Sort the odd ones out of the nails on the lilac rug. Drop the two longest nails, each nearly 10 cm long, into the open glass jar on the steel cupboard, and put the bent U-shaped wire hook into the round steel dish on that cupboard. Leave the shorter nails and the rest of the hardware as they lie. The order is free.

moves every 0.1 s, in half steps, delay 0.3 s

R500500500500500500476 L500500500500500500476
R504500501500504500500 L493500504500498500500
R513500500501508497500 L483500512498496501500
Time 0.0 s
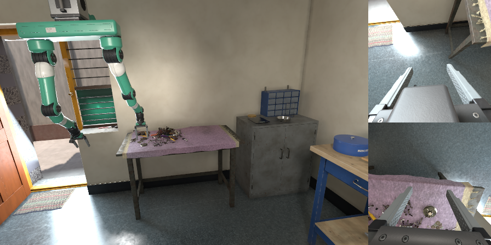C517 R397652634500600500401500489080e393548591 L283651601495588548599500511080e291557526

R527502498504518494500 L461498523496492501500
R541502495506528492500 L438494535494488502500
R551502496507536489500 L415492542494482502500
R560502496509542489500 L399488547494480502500
R561500495511544488500 L389486542494480502500
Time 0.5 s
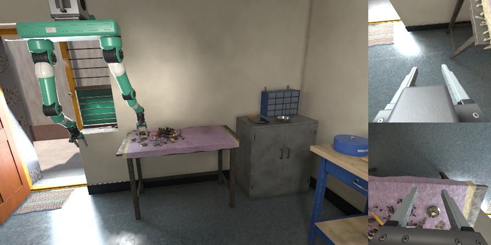C517 R400652634502600501400502495056e393548590 L279651604493588546599500514056e292557528

R564500490511546488500 L384482533492482501500
R563498488513544488500 L381478523494482500500
R563496486513544488500 L382476517494484500500
R560496485513544488500 L385476509496484499500
R560494483513546488500 L392476503496486499500
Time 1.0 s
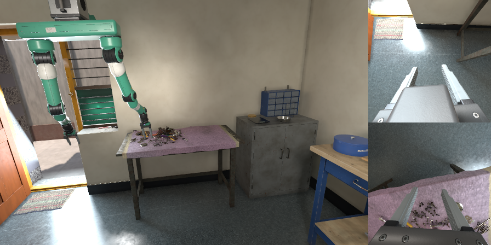C517 R412652633511599506404509526056e395551585 L258648612487590541596501527056e290559541

R560492483513546489500 L411478497497488499500
R560492479513544489500 L433482494498492501500
R560490479515544489500 L459490496
R558488477515544487500
R555486476515544489500 L492498501
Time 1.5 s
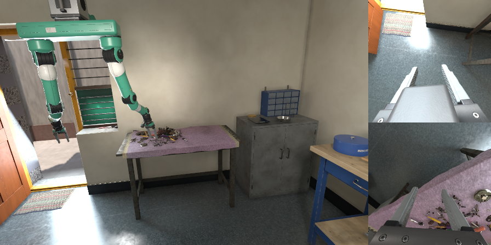C517 R425651630521597510419512557056e397553578 L235643614485591538593501537056e281557551

R557486473515544489500
R555484470517542488500
R553484468517542488500
R551482469517542488500
R549482470518540490500
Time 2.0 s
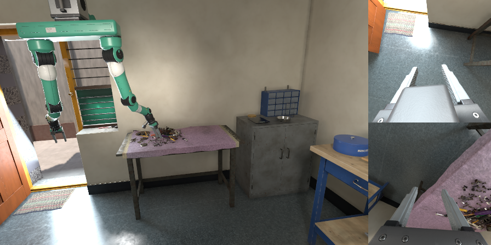C517 R439648624534593512445509583056e397556571 L231642614484591537593501538056e278557552

R540484475516534491500
R531486478512526492500
R519492488506516494500
R510496493503508497500
hold
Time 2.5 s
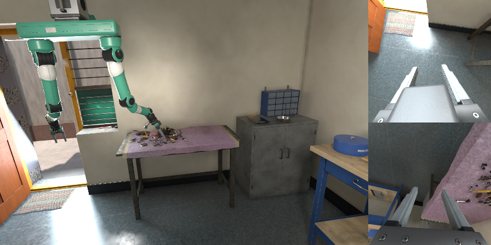C517 R448645618544589513470501595056e396557565 L231642614484591537593501538056e278557552

hold
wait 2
B503501504
B511505515
B522511530
B533517545
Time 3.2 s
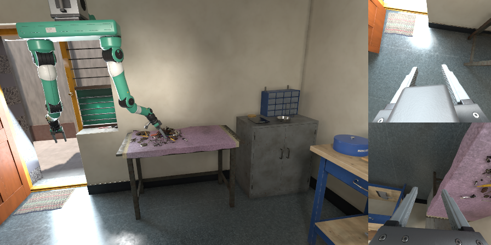C517 R449644617545588513473500596056e395557565 L231642614484591537593501538056e278557552

B543522557
B550526567
B555528574
R498500501 B556530578
B556530578
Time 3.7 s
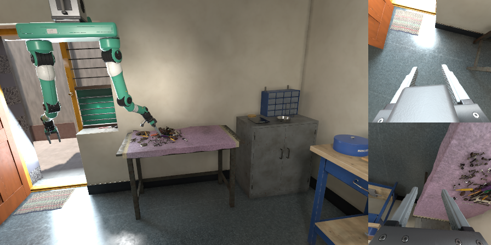C517 R433644640544588518462500593056e385557582 L217642612479591535588501548056e271557556

B554529574
R499500498 B550526568
B542522558
B533517546
B523511531
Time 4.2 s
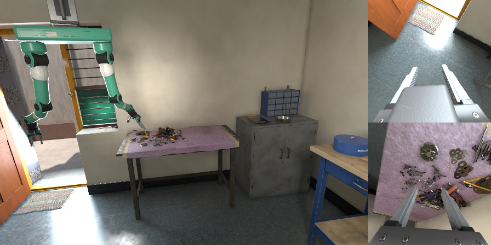C517 R380644691537588529437500578056e348557624 L181642601470591528570501571056e247557564

B512505516
hold
hold
hold
hold
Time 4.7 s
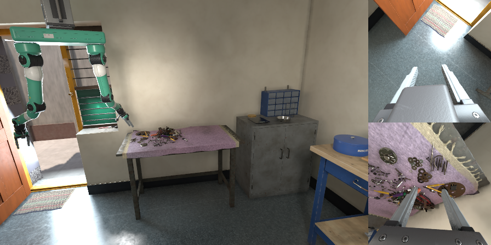C517 R354644707533588534428500570056e334557634 L167642593467591524561501579056e239557564

hold
R500502500 L500502500
R500510500e500510500 L500510500e500510500
R500524500e500524500 L500524500e500524500
R500540500e500540500 L500540500e500540500
R500556500e499548504 L500556500e496548501
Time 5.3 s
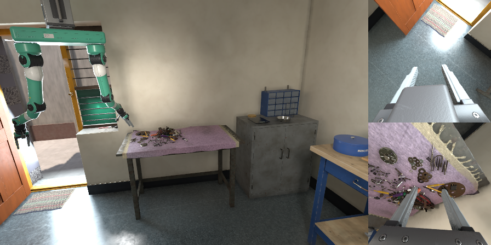C517 R355644706533588534428500570056e335557634 L168642593467591524561501579056e240557564

R500562500e500552506 L500562500e494552502
R500562500e500552506 L500562500e494552502
R500556500e499552504 L500556500e498552501
R500552500e501552502 L500552500e500552500
R500550500e500552500 L500550500e500552500
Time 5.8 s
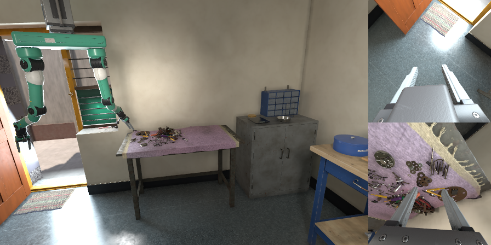C517 R354654706533588534428500570056e334567635 L168652593467591524561501579056e239567564

R500550500e499552498 L500550500e502552499
R500552500e500552500 L500552500e500552500
R500552500e500552500 L500550500e500552500
R500552500e500552500 L500552500e500552500
R500546500e501554496 L498546501e504552499
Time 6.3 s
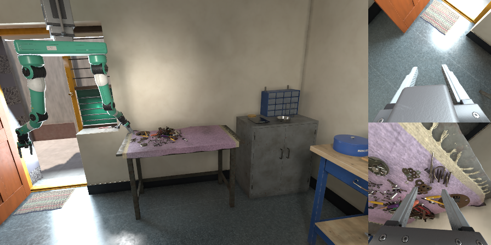C517 R354664706533588534428500570056e335576635 L168663593467591524561501579056e239575564

R500534500e501550489 L500536500e508550498
hold
hold
hold
hold
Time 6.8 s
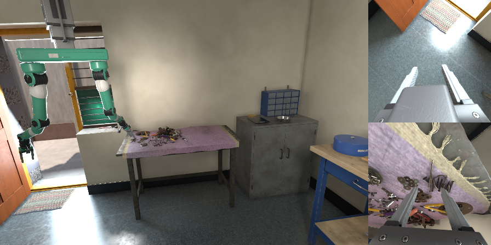C517 R354675706533588534428500570056e335587634 L168673593467591524561501579056e239586564

R500502500
hold
R500502500500500500460
R497506497500500500460
R494512496500498500460
R489524491
R486532490500498500472
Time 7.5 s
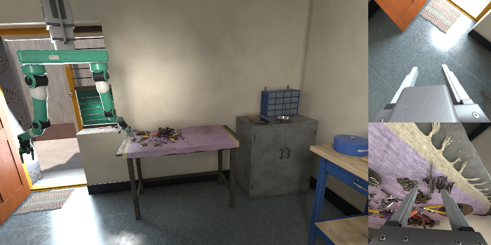C517 R354676706533588534428500570056e335589634 L168674593467591524561501579056e240588564

R486538488500498500500
R489536491
R494530494
R497520497
R497512499
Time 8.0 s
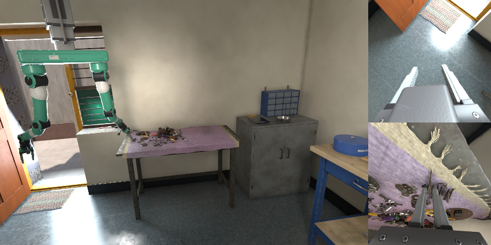C517 R352680705533588534427500569012e334588636 L168674593467591524561501579056e240588564

hold
hold
hold
hold
hold
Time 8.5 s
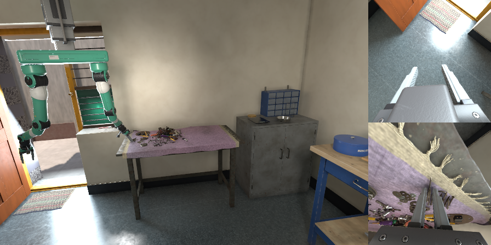C517 R351685704532588534427500568012e334587639 L168674593467591524561501579056e240588564

R502500499
hold
hold
R502500499
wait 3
R500502500
R500506500
R500510500
R500512500
R500514500
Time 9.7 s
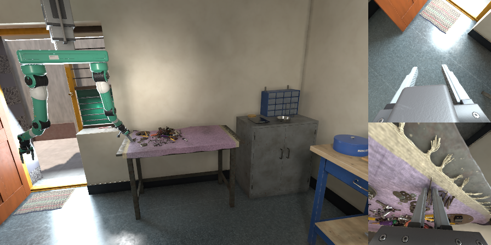C517 R352685704532588534427500568012e334587639 L168674593467591524561501579056e240588564

R500500500
hold
hold
hold
hold
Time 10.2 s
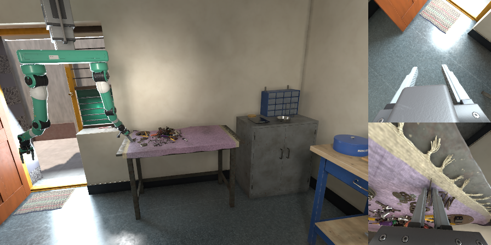C517 R352685704533588534427500568012e334587640 L168674593467591524561501579056e240588564

hold
R500500500500500500488
hold
hold
hold
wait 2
